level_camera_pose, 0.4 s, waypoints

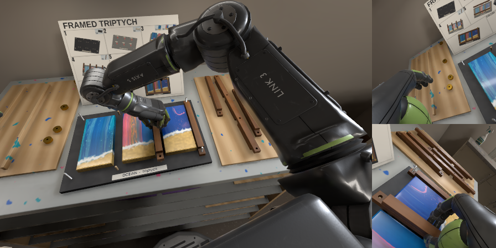R -100 443 369, 3 100 1, 96 -3 27, 15, tips 15 31 124, 23 61 125, 6 60 125, -10 43 56, -22 42 51. L -405 283 208, 0 100 1, 37 1 -93, 96, tips 15 15 122, 21 -108 123, 4 -109 124, -12 -110 120, -28 -107 100. Base. Head -23 50. Camera 496, 0 77 64, 100 0 0
R475611342503600501596497527015t500500500i500500500m500500500r500500500l500500500 L399571302500600501537501407096t500500500i500500500m500500500r500500500l500500500 B500500500 E500500

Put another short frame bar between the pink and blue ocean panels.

R475613342503600501596497527001t500516495i499493498m500491496l501500500 Lt501499500r500501500l500499499 E501500
